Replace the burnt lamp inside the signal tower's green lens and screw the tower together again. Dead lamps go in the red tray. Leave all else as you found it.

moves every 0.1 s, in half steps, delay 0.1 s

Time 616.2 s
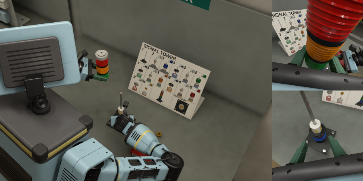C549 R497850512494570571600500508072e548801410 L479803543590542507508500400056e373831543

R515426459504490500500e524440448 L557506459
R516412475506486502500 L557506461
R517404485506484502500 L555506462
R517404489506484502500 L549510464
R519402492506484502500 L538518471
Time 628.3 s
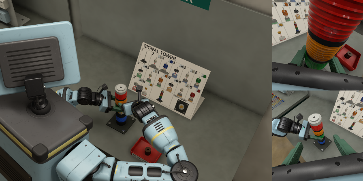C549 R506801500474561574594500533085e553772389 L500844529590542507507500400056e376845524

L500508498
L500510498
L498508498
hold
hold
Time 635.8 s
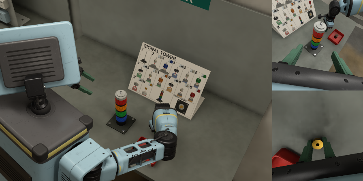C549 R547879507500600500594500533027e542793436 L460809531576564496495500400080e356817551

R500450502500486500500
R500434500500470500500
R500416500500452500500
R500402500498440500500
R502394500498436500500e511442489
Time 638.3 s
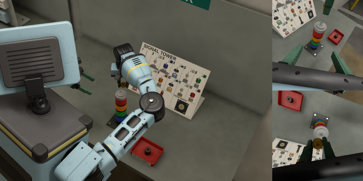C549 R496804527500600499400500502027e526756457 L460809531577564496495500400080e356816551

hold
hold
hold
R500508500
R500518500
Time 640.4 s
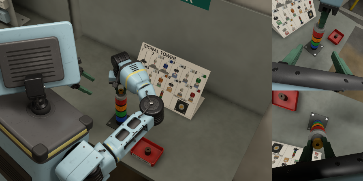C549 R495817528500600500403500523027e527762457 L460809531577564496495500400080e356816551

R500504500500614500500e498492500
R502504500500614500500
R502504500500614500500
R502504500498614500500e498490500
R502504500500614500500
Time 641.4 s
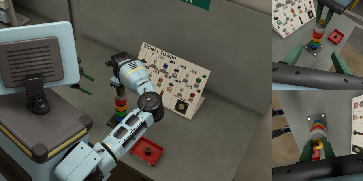C549 R495817528500600501570500571027e526757457 L460809531577564496495500400080e356816550

R502504498498614500500
R502504498500614500500
R502504496500614500500e496484498
R502504496498614500500
R502504496498614500500e492482501
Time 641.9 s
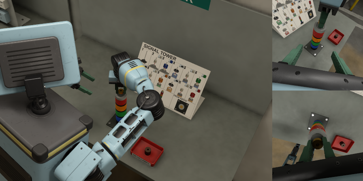C549 R495817528500600501597500474027e525753457 L460809531577564496495500400080e356816550

R502504496498614500500
R502504496498614500500
R500504496498614500500e492482501
R500504496498614498500
R500504496498616498500
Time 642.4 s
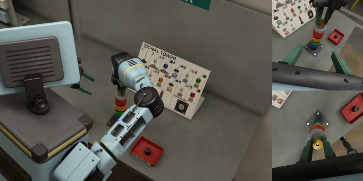C549 R496817528500600501535501406027e524749457 L460809531576564496495500400080e356816550

R500504498498616500500e490480501
R500504498498614500500
R500504498498606498500
R502504498498566498500
R502504498500524500500
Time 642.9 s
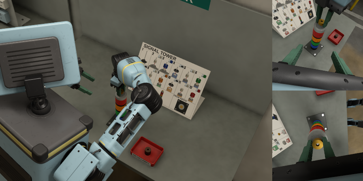C549 R495817528500600500431500427027e521744457 L460809531577564496495500400080e356817551

R502504498500504500500
hold
R502504498498500500513
Re494496502
R500502500
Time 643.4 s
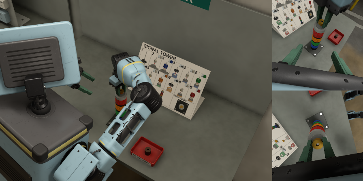C549 R496817527499600500428499431039e521744457 L460809531576564496495500400080e356817551

hold
R498502500500490500500
R500500500500450500500
R500500500500406500500
R500500500500386500500e512520499
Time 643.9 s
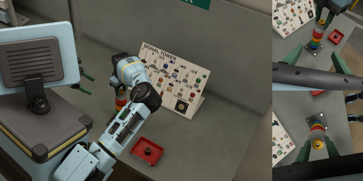C549 R496817527500600500448500415040e522746457 L460809531577564496495500400080e356816551

R500500500500382500500
R500500502500380500500e508518499
R500500500500380502500
R500498500500382502500e508516499
R500500500500382500500
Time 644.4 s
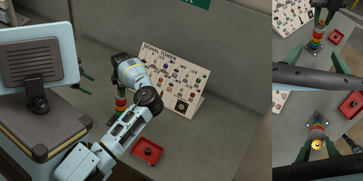C549 R496817528500600500553500415040e524751457 L460809531577564496495500400080e356816550

R498498502500380500500
R500500500500380500500e504514502
R500500500500382500500
R500498500500382500500
R500500500498380500500e504514502
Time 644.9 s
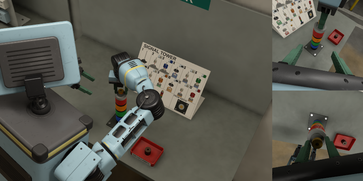C549 R495816528500600500600500509040e526756457 L460809531577564496495500400080e356816551

R500500500500380500500
R498500500500380500500e502510500
R500498500500382500500
R500500500500382500500
R500504500500380502500e504512502
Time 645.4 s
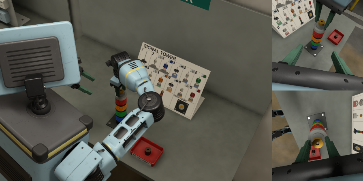C549 R495816528500600500536500593040e527759457 L460809531577564496495500400080e356816551

R500500500500380500500
R500498500500382500500
R500500500500382500500e500508500
R500502502500382500500
R500500500500380500500
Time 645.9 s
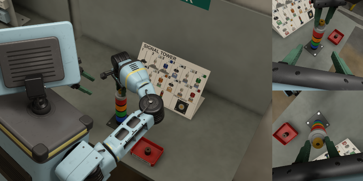C549 R496816528500600500432500574040e527762457 L460809531577564496495500400080e356816551

R500502500500380502500e502508500
R500500500500380500500
R500498500500390500480
R498500500500430500500
R500500500500474500500
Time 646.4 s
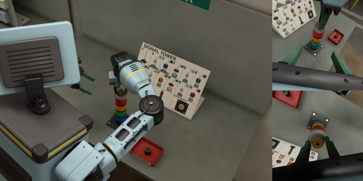C549 R495816528500600500402500478027e527764458 L460809531577564496495500400080e356816551

hold
R500502500500508500500
R500502500500550500492e500492500
R500502500500594500500
R500502500500616500500
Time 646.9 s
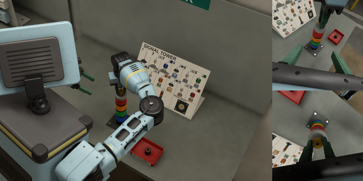C549 R495816528500600500400500498026e527763457 L460809531576564496495500400080e356817551

R500502500500620500500e500490498
R500502500500620500500
R500502500500618498500
R500502500500618500500e498488500
R502502500500620500500
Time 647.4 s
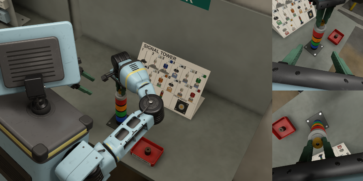C549 R495816528500600500453500588026e527761457 L460809531576564496495500400080e356817551

R502502500500620500500
R502502498500620500500e498488500
R502502498498620500500
R502502498498620498500e494486500
R502502498498618498500
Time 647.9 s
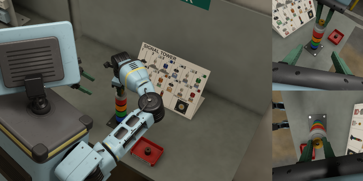C549 R495816528500600501559500581026e526758457 L460809531577564496495500400080e356816551

R502502498500618500500e496484500
R502502498500620500500
R502502498498620500500
R502502498498620500500e494484500
R502502498500620498500
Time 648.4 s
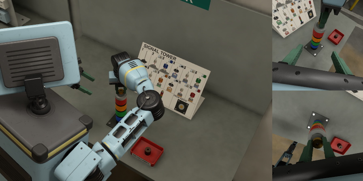C549 R495816528500600500599500483026e525754457 L460809531576564496495500400080e356816551

R502502498500618498500e492480501
R502502498498618500500
R502502498498620500500e492482501
R502502498500620498500
R502502498500620498500e490478501
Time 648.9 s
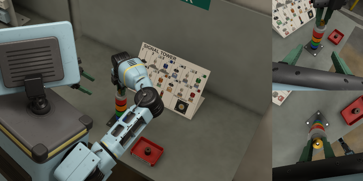C549 R495816528500600500529500404026e523749457 L460809531576564496495500400080e356817551

R502502498498620500500
R502502498498618500500e488478501
R502502498498610498500
R502502498498570498500
R502502498500526500500
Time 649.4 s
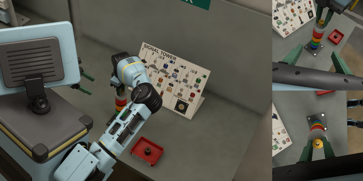C549 R495816528500600500432500427026e521744457 L460809531577564496495500400080e356817551

R502502498500504500500
hold
R502502498498500500513
hold
hold
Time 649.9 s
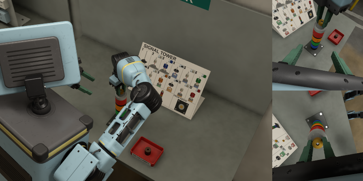C549 R495817528500600500428500431035e521744457 L460809531577564496495500400080e356817551

hold
R500500500500490500500
R498500500500450500500
R500500500500406500500e508514499
R500500500500384500500
